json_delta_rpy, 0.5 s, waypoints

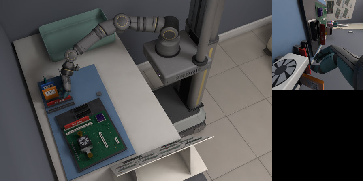R 719 54 77, 67 -1 -75, 2 100 0, 17, tips 13 24 104, 20 54 105, 6 54 106. Base. Camera 723 1065 1398, -23 -54 -81, -91 42 -2

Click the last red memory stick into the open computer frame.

{"arm": {"position": {"x": 9.4, "y": 1.3, "z": -20.3}, "rotation": {"roll": 0.4, "pitch": 0.0, "yaw": -0.6}, "thumb": {"thumb_x": 0.2, "thumb_y": 0.0, "thumb_z": 0.4}, "index": {"index_x": 0.0, "index_y": -0.1, "index_z": 0.0}, "middle": {"middle_x": 0.0, "middle_y": 0.1, "middle_z": 0.0}}, "base": {"forward": 0.0, "left": 0.1, "turn_left": 0.0}}
